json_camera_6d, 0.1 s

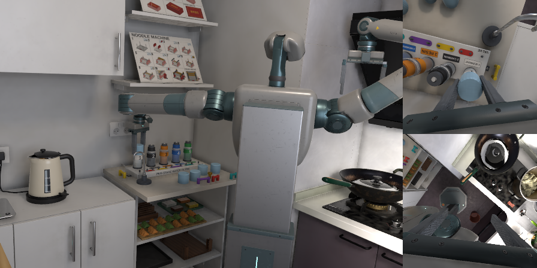R 641 -166 1472, -6 98 19, 93 12 -33, 128. L -359 100 2072, -7 98 20, -50 14 -86, 59. Base. Camera 651, 6 -98 -19
{"right": {"position": [0.641, -0.166, 1.472], "rotation": [0.351, -0.157, 0.923, 0.934, 0.125, -0.334], "gripper": 0.128}, "left": {"position": [-0.359, 0.100, 2.072], "rotation": [0.866, 0.154, -0.476, -0.496, 0.138, -0.857], "gripper": 0.059}, "base": [0.000, 0.000, 0.000]}

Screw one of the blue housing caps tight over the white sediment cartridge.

{"right": {"position": [0.641, -0.167, 1.472], "rotation": [0.351, -0.157, 0.923, 0.934, 0.125, -0.334], "gripper": 0.128}, "left": {"position": [-0.358, 0.090, 2.071], "rotation": [0.866, 0.153, -0.476, -0.496, 0.137, -0.857], "gripper": 0.074}, "base": [0.000, 0.000, 0.000]}
